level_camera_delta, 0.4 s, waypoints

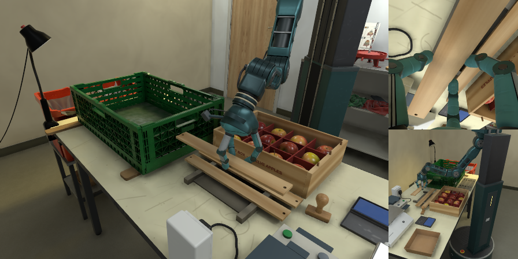R 117 392 590, 0 100 0, 74 0 67, 51, tips 0 -43 153, 24 14 151, -26 15 151. Base. Camera 532, 0 45 89, 100 0 0

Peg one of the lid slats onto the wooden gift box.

R614483594504505503485t500512497i496491497m500493499 B500500500
